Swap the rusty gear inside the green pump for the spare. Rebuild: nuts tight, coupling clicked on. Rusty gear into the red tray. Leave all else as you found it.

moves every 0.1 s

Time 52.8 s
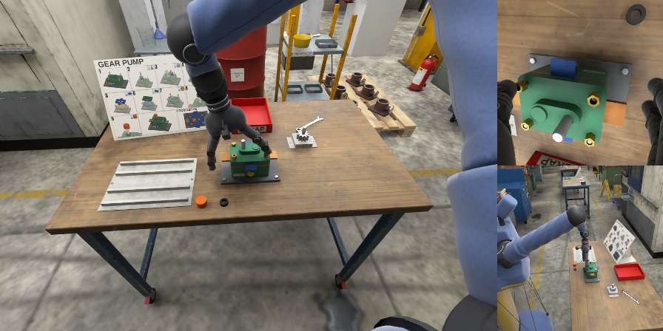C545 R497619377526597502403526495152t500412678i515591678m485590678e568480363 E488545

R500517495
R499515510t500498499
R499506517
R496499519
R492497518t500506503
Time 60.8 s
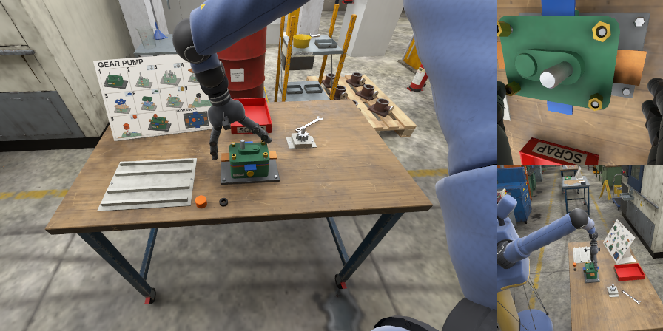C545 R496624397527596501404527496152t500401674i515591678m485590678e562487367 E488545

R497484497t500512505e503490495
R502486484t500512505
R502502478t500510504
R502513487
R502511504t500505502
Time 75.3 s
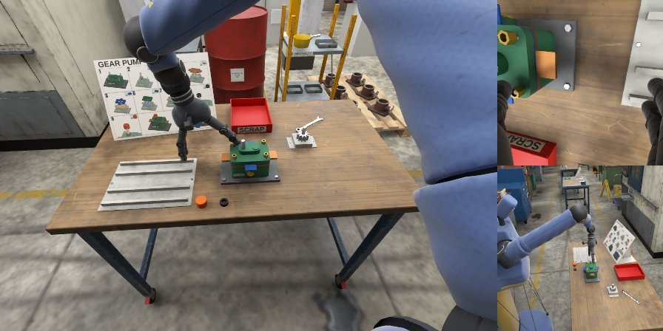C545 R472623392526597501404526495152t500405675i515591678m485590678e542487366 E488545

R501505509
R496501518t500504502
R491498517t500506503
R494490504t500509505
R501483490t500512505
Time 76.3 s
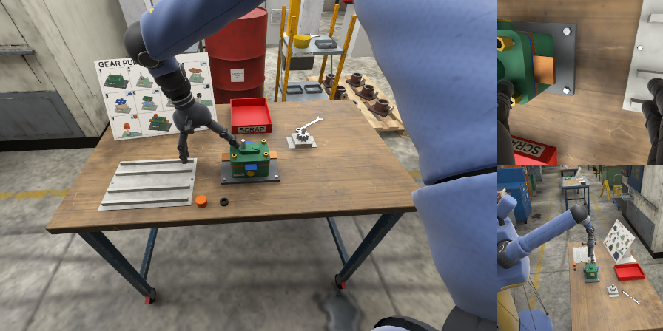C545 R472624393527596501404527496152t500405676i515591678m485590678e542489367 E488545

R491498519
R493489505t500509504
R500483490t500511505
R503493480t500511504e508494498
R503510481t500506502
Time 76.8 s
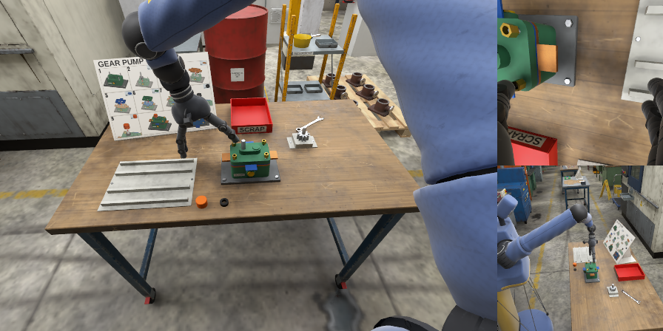C545 R471621394526597502404526495152t500410678i515591678m485590678e542486366 E488545

R502513495t500499500
R501507511
R495500520
R490498518
R493490505t500508504
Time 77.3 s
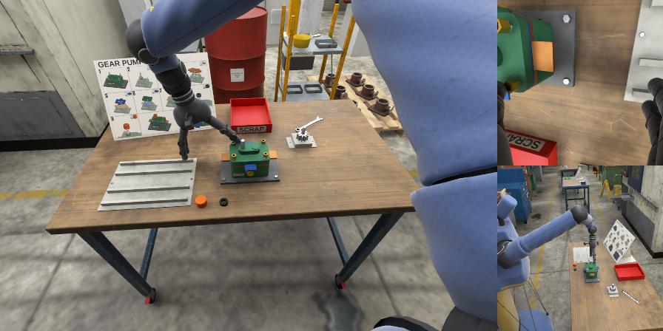C545 R471624397526596501404526496152t500401674i515591678m485590678e540489367 E488545

R500483490t500511505
R503493481t500510504e508494499
R502510481t500506502e502505503
R502513496t500500499
R501507511t500501500
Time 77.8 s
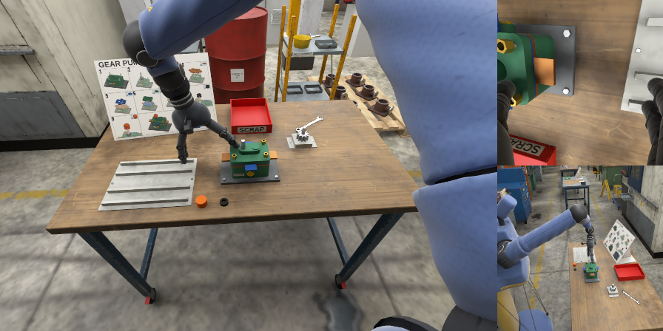C545 R472624392526596502404526495152t500410677i515591678m485590678e542488367 E488545

R496500520t500499500
R490498518
R493489505t500508504
R500483490t500511505
R503493481t500510504
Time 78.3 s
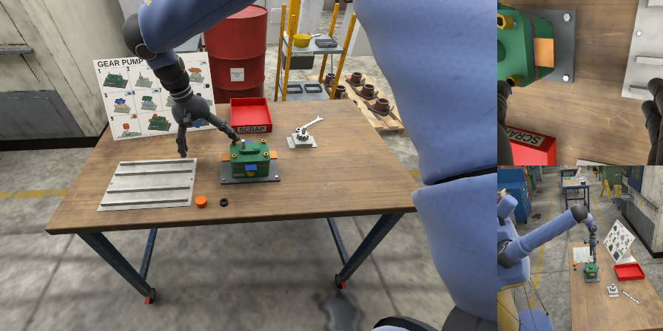C545 R471621395526597501404526495152t500407676i515591678m485590678e542487365 E488545

R502510481e501505503
R502513496t500499500e498508504
R501507511
R496501519
R490498518t500504502
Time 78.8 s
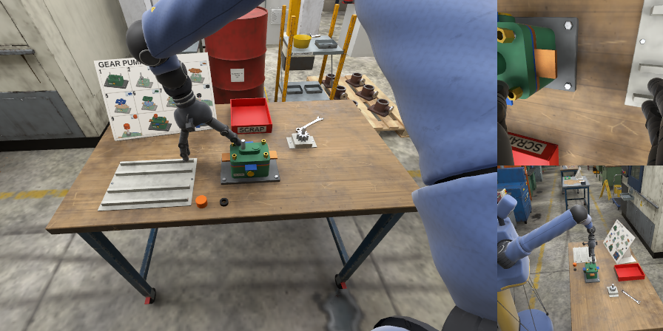C545 R472624394527596501404527496152t500403675i515591678m485590678e541489367 E488545

R493489505t500508503
R500483490500498501500t500510504
R503493480t500510504
R503510481
R502513496t500499500
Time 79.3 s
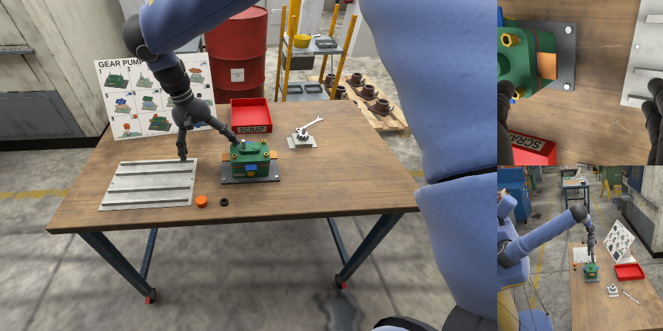C545 R472622392526597502404526494152t500409677i515591678m485590678e543487367 E488545

R501507512e497506503
R495501520
R490498518
R494489505t500508503
R502481493t500510504
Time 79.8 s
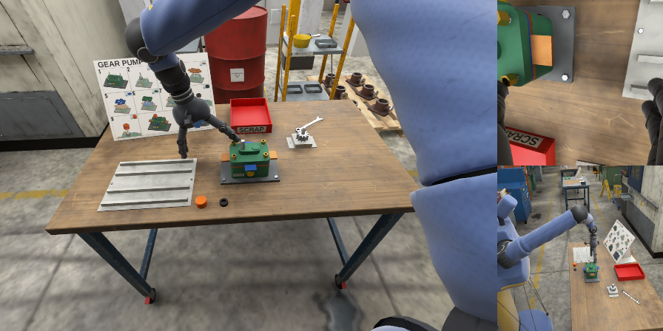C545 R471623397526597501404526495152t500404675i515591678m485590678e540488366 E488545

R505483490t500509503
Rt500503501
R499498499t500498500
Rt500496499
hold
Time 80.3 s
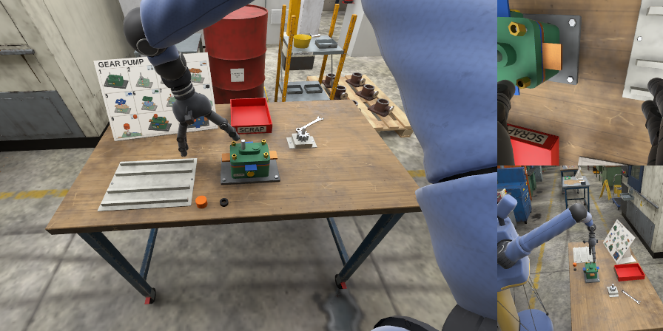C545 R472619395525597501403525494152t500409677i515591678m485590678e543486366 E488545

hold
R500498487
R499500478500501499500
R498509484e495505502
R498518498
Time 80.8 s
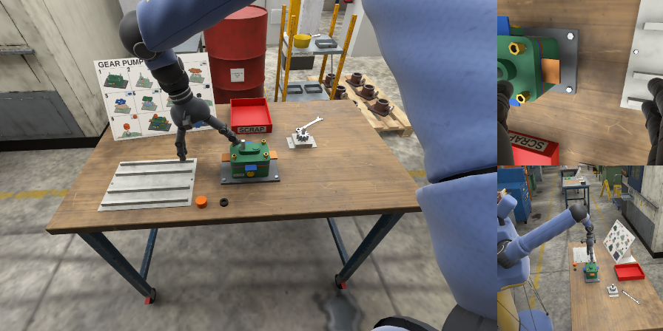C545 R472620390526597501404526495152t500408677i515591678m485590678e543486366 E488545

R500515510
R500505516
R497501518t500505502
R492498518t500507503
R493490511t500509504
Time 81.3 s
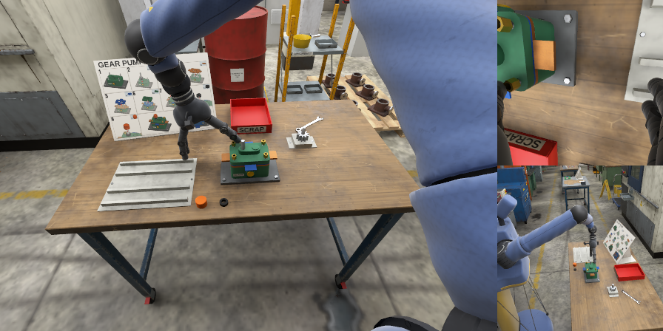C545 R471624398527596501404527496152t500402674i515591678m485590678e539489367 E488545

R497482501t500510504
R502483481t500508503e510487495
R505492467t500501500e511491497
R504507475t500497499e505503502
R500518494
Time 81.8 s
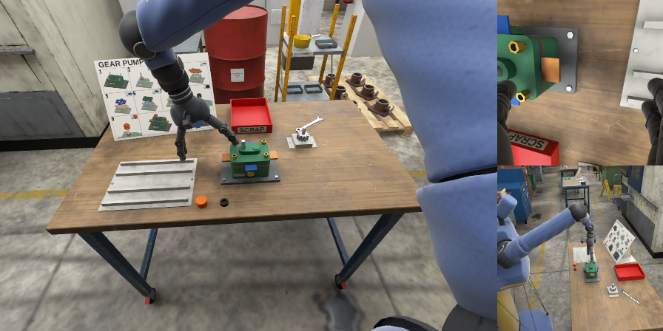C545 R472620390526597502404526495152t500411677i515591678m485590678e543485366 E488545

R499516510
R499505517
R497501518
R493498518t500508504
R493490511t500509505
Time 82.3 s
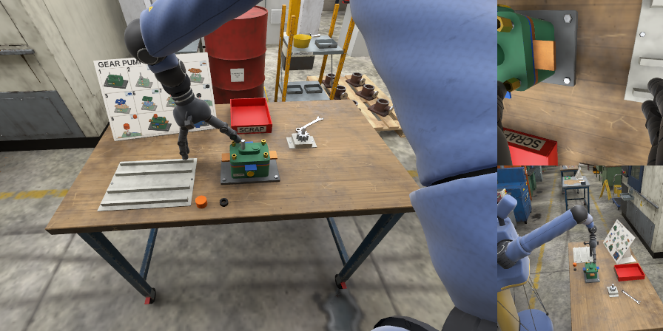C545 R471623398527596501404527496152t500402674i515591678m485590678e539489367 E488545

R497482501t500510505
R502483481t500508503e510487495
R505492467t500501500e511491497
R503506475t500497498e505503502
R500517494e498514507
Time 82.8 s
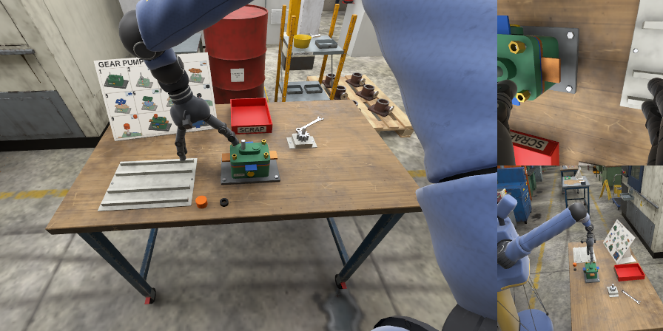C545 R472619390526597502404526495152t500411678i515591678m485590678e543485366 E488545

R500516511e495514507
R499506517
R496501518t500504502
R492497517t500507504
R493489511t500510505
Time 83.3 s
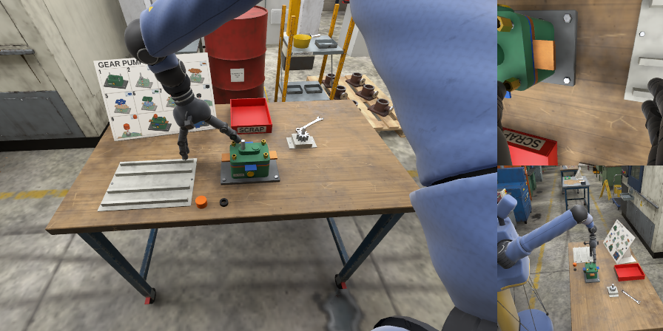C545 R471624397527596501404527496152t500401673i515591678m485590678e539489367 E488545

R497482504t500510505
R499484500t500508503
Rt500501500
R500498499t500497499
Rt500496498
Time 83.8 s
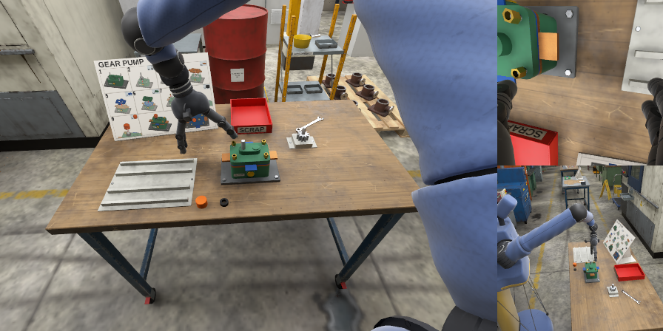C545 R470619399526596501404526495152t500411678i515591678m485590678e540487366 E488545

hold
hold
R500489498500499501500t500508500i500491500m500492500
R504481498500497502500t500512500i500488500m500488500e511487494
R518482498500493506500t500511500i500489500m500489500e535480492
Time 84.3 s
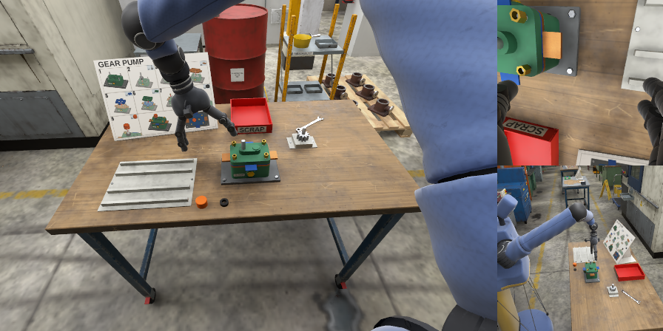C545 R471615399525597501403525493144t500416677i515582679m485583679e543484364 E488545

R532490497499488511500t500509499i500489499m500490499e562485496
R540496498498486513500t500507500i500489500m500490500e577496499
R538501498497487512500t500506500i500489500m500489500e575505500
R530504497497488511500t500506500i500488500m500489500e562510500
R522503498497490509500t500506500i500488500m500489500
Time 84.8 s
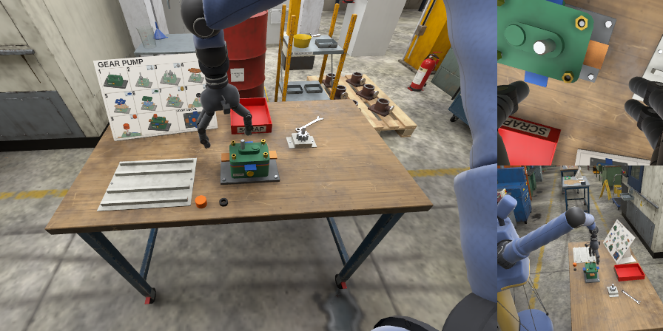C545 R487614398505600502404505471116t500428677i515566678m485566678e576480362 E488545

R513501498498494506500t500507500i500488500m500489500
R505500498t500508500i500488500m500489500
Rt500509500i500488500m500489500
Rt500509500i500488495m500489498
Rt500509500i500488489m500488492
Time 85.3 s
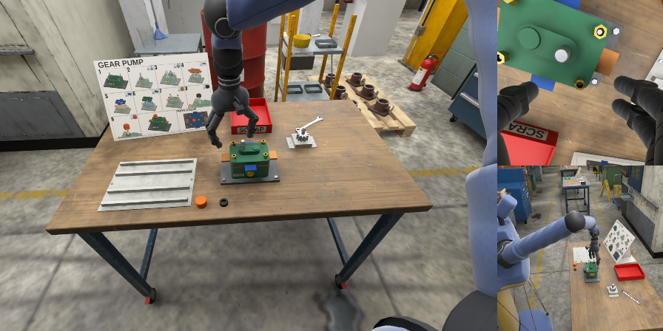C545 R491615397499600500406500466086t500440677i515547677m485550678e584482362 E488545

Rt500509500i500487483m500488487
Rt500509500i500489487m500488485
R500499499t500511493i500490492m500489489
Rt500512489i500490498m500490494
R500499499t500512484i500494499m500491498
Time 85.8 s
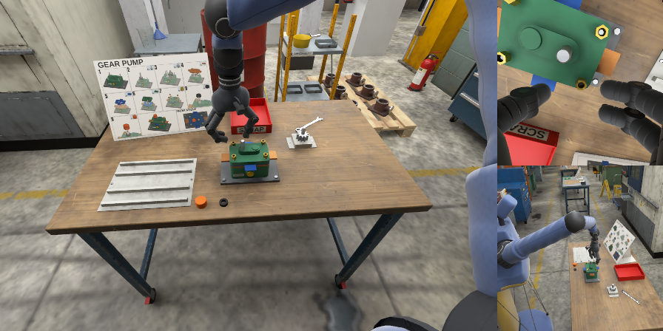C545 R491615398499600500406500466051t500456671i515529660m485531661e585482362 E488545

Rt500512488i500495500
Rt500509492i500496500m500495500
Rt500507497i500496500m500495500
Rt500505499i500497500
Rt500505500
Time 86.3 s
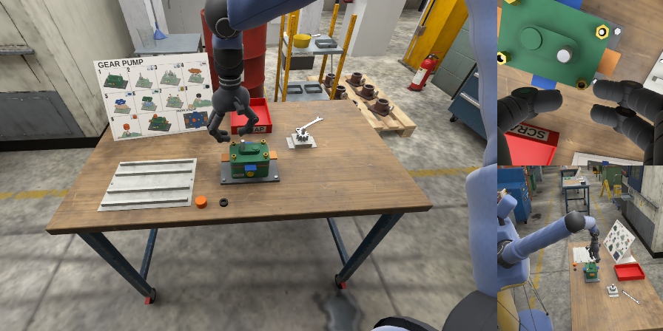C545 R491615398500600500406500466029t500470658i515522660m485522660e585482362 E488545

Ri500501500m500500499
Rt500505499i500497499m500497499
Rt500501500i500499500m500500501
Rt500503499i500498499m500498500
Rt500508497i500494498m500494498
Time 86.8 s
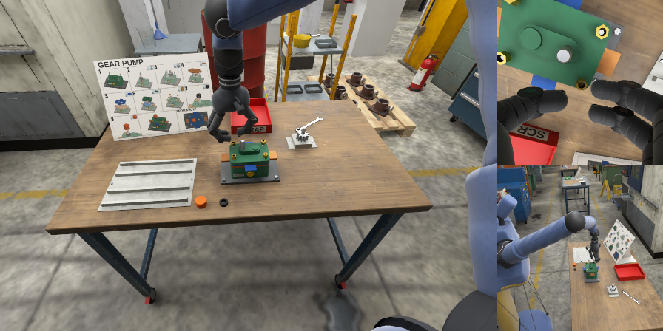C545 R491615398500600500406500466023t500475658i515520660m485520660e585482362 E488545

Rt500502501i500501501m500501500
Ri500502501
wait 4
R499498499
hold
hold
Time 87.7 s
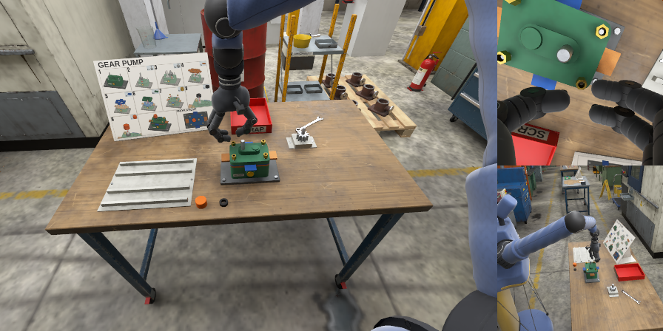C545 R491615398500600500406500466021t500477659i515521660m485521660e585482362 E488545

R499499498
hold
Ri500501500m500501500
R498503499500499499500
R498510498
R498513498500499500500
R499513499
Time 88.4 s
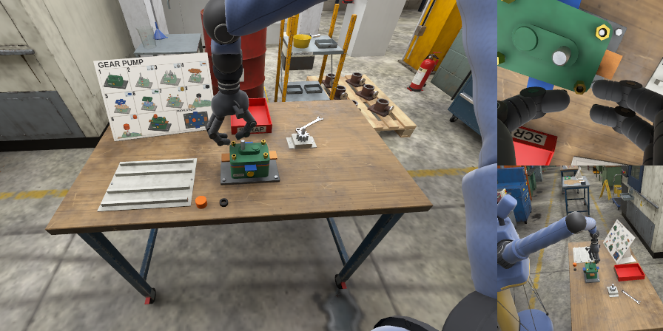C545 R491619397500600500406500465022t500477659i515522660m485522660e583485363 E488545

R499509499
R499506498
R499502498
hold
hold
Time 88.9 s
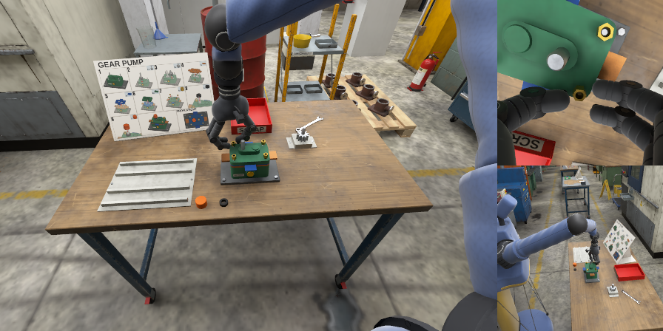C545 R491622397500600500406500465022t500477659i515522660m485522660e583487364 E488545

Rt500503500i500497500m500498500
R500498500500501500500t500505500i500495500m500495500
Rt500505500i500495500
Rt500504500i500495500m500495500
Rt500503500i500495500m500495500
Rt500503500i500495500m500495500
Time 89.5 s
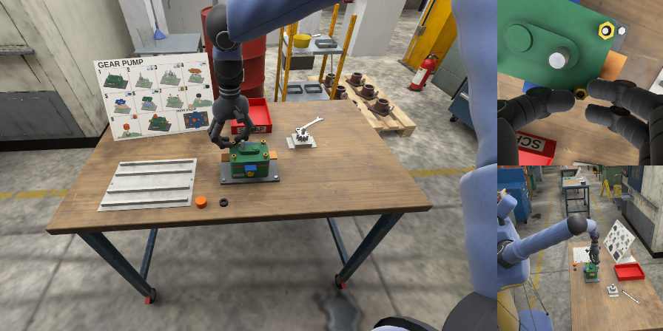C545 R491622398500600500406500466010t500483659i515515660m485516660e583487364 E488545

Rt500503500i500495500m500495500
Rt500499500i500500499m500495500
Rt500499499i500500499m500495500
Rt500500499i500499499m500498500
Rt500503498i500497499m500500499
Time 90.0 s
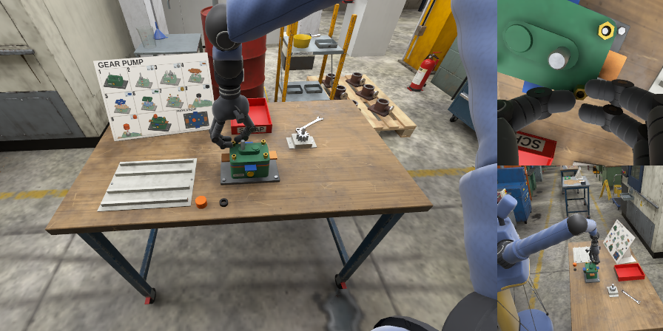C545 R491622398500600500406500466005t500484658i515514660m485509660e583487364 E488545

Rt500504498i500496499m500500499
Rt500503499i500497499m500501499
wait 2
R498498498500488499500i500496499
R498498498500475499500m500499500e500507503
R497497497500470500500i500496498
R498496497500472500500t500503499
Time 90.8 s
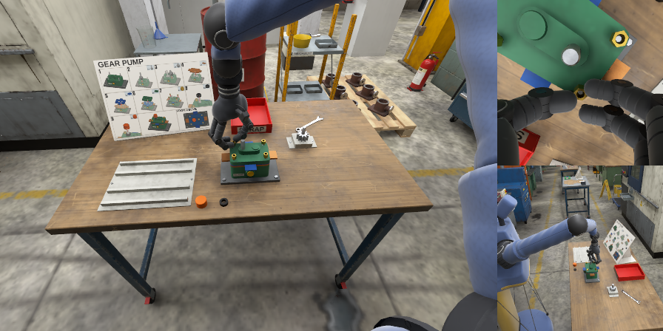C545 R491621397500600500416500446004t500485658i515514661m485510659e584487365 E488545

R498488498501483500500t500503498i500495497
R499479497t500504498m500499499
R503468490500505500500
R507463480499511500500t500504499i500496499m500498500
R513468464500518500500m500498500e525486486
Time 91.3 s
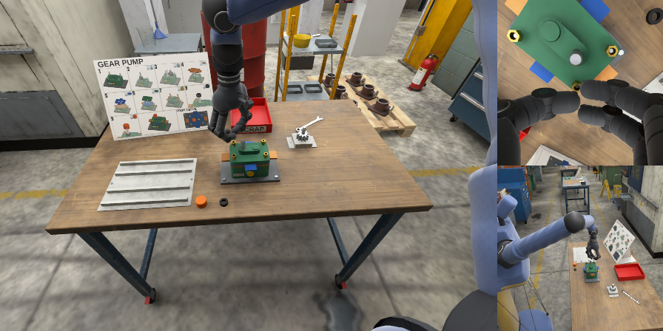C545 R492610393500600500424500435000t500489657i515509658m485508658e588481360 E488545

R514480461500518500500t500503502i500498502m500498502e523491488
R509491476499511499500t500498501i500501501m500501501
R501498493t500501500i500499500m500499500
Rt500503498i500497498m500497498
R498500500500500500500
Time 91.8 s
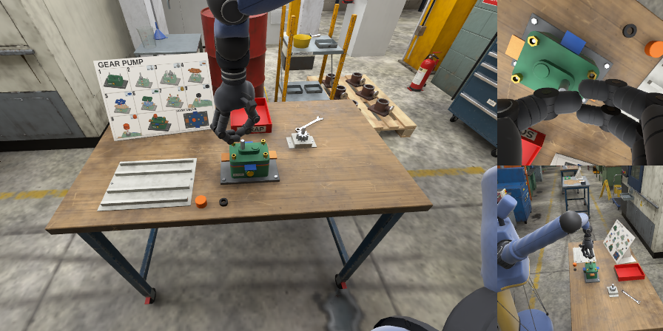C545 R495605384500600500414500449000t500491657i515507659m485507659e593478357 E488545

Rt500503499i500497499m500497499
Rt500500501i500500501m500499500
R499496498t500497503i500503503m500502503
R499489499t500478516i500523516m500523516
R495483501501502499500t500444524i500561523m500561523
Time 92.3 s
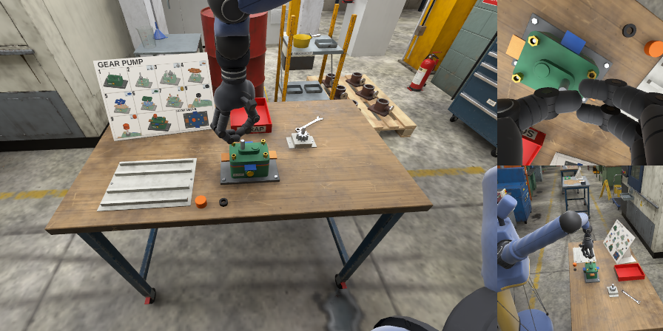C545 R495603384500600500414500449001t500487662i515511664m485510664e593477356 E488545

R482485504502509495500t500427516i500573516m500574516
R468493508503516492500t500440503i500556503m500557503
R457506511504521489500t500466495i500531495m500531495e424497512
R456516513504522489500i500514496m500514496e418505513
R461523512504520489500
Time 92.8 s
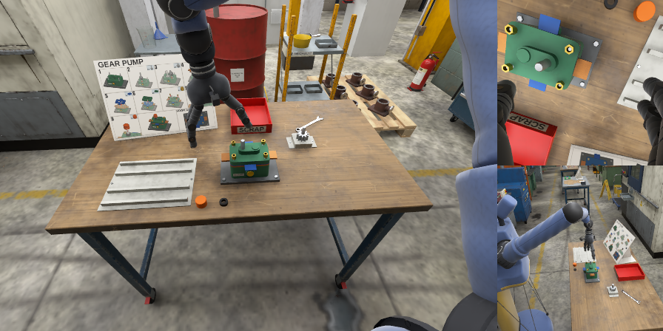C545 R482602388512599503405513471152t500411678i515585679m485585679e565475360 E488545

R470526510503516491500t500498499e435518510
R481527507502512493500i500501500e448513504
R489525505501508496500e461507500
R495520502501504498500
R498516499
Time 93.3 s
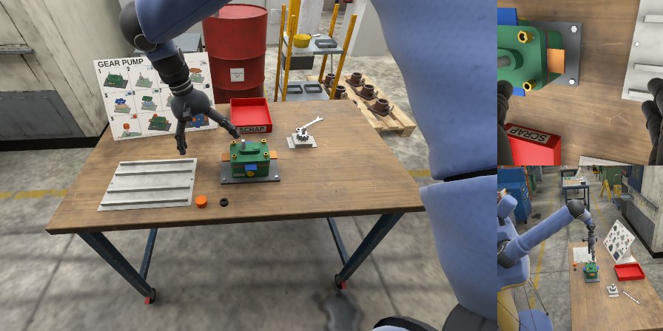C545 R472616393526597501404526495152t500408676i515591678m485590678e541480362 E488545

hold
R500502499
hold
hold
R497509510
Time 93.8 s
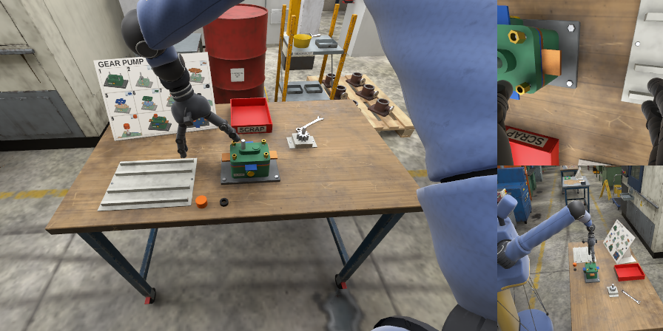C545 R472619393526597501404526495152t500407676i515590678m485590678e541482363 E488545

R496518518
R500515508
R502506490t500504502
R498499479t500504502e503498499
R493496478t500506503e498497498
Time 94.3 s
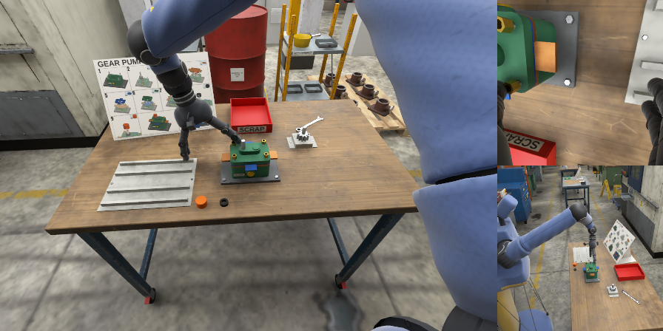C545 R472624394526596501404526494152t500401673i515590678m485590678e540485364 E488545

R494488490t500510505
R500482503t500511505
R503485499t500509504
R503494488t500503501
R500507488t500498499
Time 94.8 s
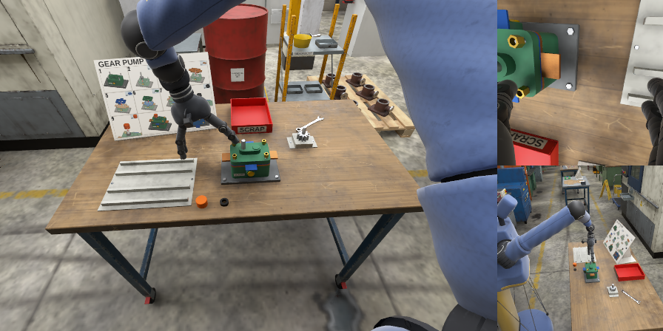C545 R472619392526597501404526495152t500412678i515590678m485590678e542482363 E488545

R498516498t500496498
R499515509e494512506
R500506516e496507503
R497502518e498506503
R492498518t500507503e495505502
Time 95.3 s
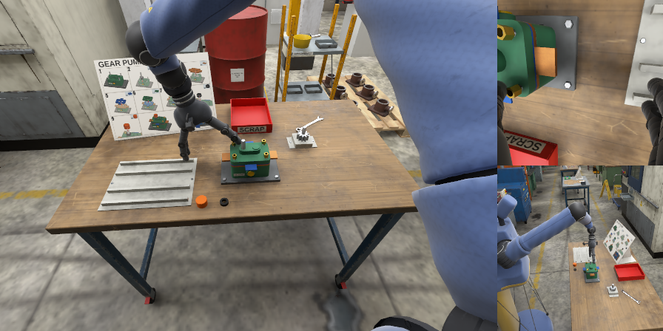C545 R472624396527596501404527496152t500402673i515590678m485590678e539485365 E488545

R492490511t500509504
R496482500t500510504
R502482481t500507503
R506491467t500500501
R504507475t500497499e506503502
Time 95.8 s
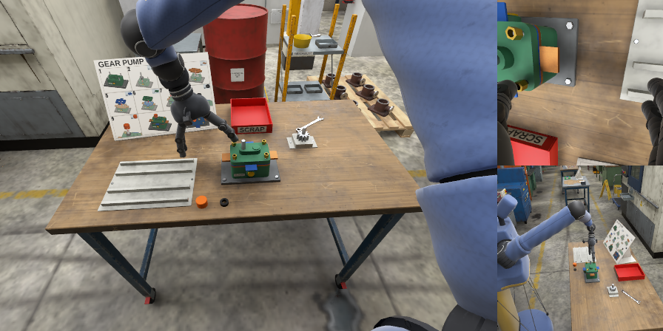C545 R471619394526597501404526495152t500412678i515590678m485590678e542482363 E488545

R500518494e497512506
R498516510e494513506
R499506517e497508504
R497502519e498507504
R493498518t500508504e495505502
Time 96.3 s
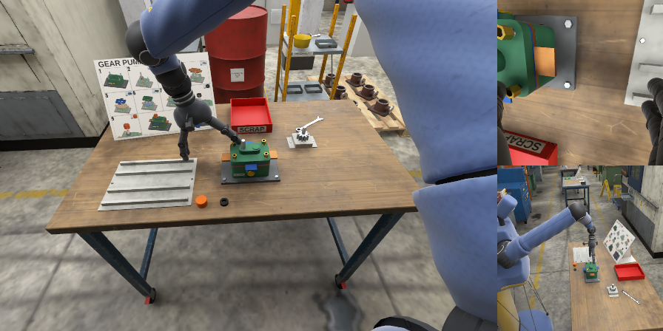C545 R472624395527596501404527496152t500402673i515590678m485590678e539485365 E488545

R493489511t500510505
R497482500t500510504
R502483481
R505492467t500499500
R504507476t500496499e505503503
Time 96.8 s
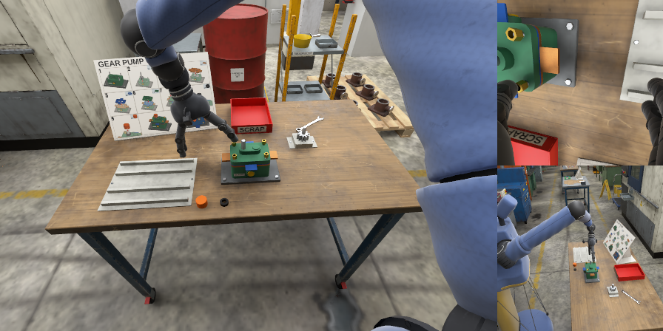C545 R472618392526597502404526495152t500412678i515590678m485590678e542482363 E488545

R500518495e497512506
R498516510e494513506
R499506517e497509504
R497501519t500505502e499507504
R493498518t500508503e495505502
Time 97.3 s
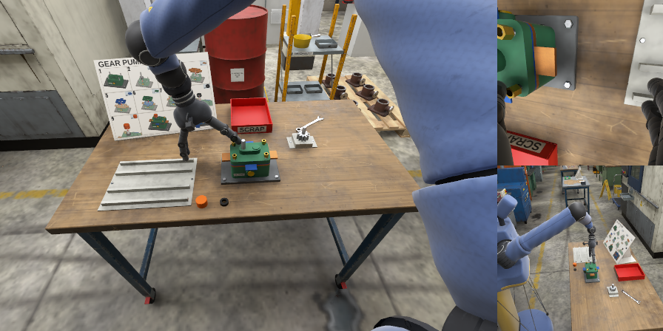C545 R472623396527596501404527496152t500401674i515590678m485590678e539485365 E488545

R493490511t500510504
R496482503t500509503
R499483499
Rt500499500
Rt500496499
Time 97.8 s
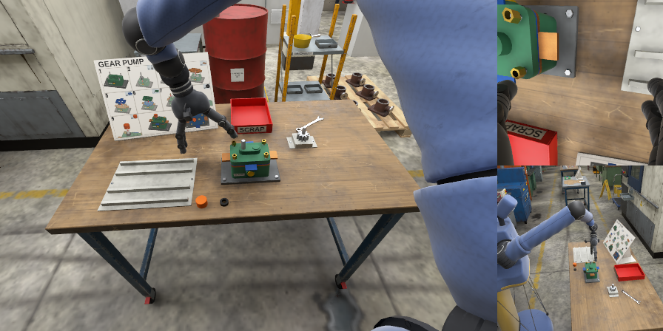C545 R470618399526597501404526495152t500412678i515590678m485590678e539483363 E488545

hold
hold
hold
R501489498500501501500t500508500i500491500m500491500
R505480498500502503500t500512500i500488500m500488500e513489496
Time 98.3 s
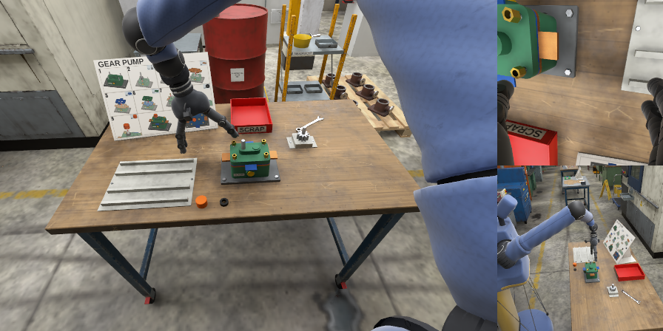C545 R471618399525597501403525495152t500410677i515588678m485588678e540482363 E488545

R518481498500505507500t500511500i500489500m500489500e536485496
R532490498500508510500t500509499i500489499m500489499e562494501
R540497498500509512500t500507500i500489500m500489500e576505505
R539502498500509512500t500506500i500489500m500489500e577512504
R532503498500508511500t500506500i500488500m500488500e566514502
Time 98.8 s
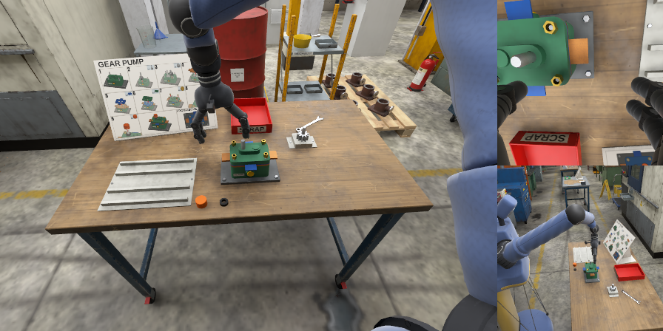C545 R485613398509600500401509508120t500426677i515569678m485569678e570479362 E488545

R524503498501507509500t500507500i500488500m500488500
R514501498501504506500t500508500i500488500m500488500
Rt500508500i500488500m500488500
Rt500509500i500488499m500488499
R498499499t500509500i500488494m500488494
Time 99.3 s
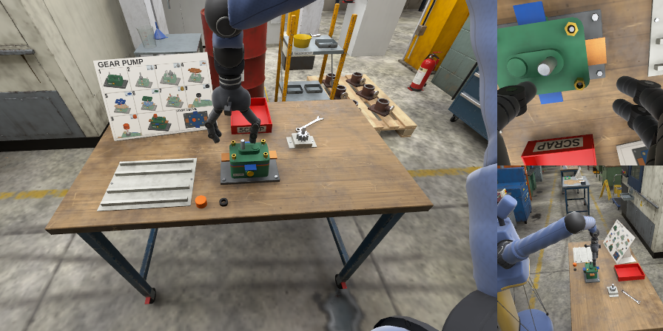C545 R492615398500600500401500514091t500437677i515551678m485551678e585483362 E488545

Rt500509499i500488488m500488488
Rt500509500i500487484m500487484
Rt500510499i500489488m500489488
R501499499t500512492i500489493m500490493
Rt500512488i500490498m500491498
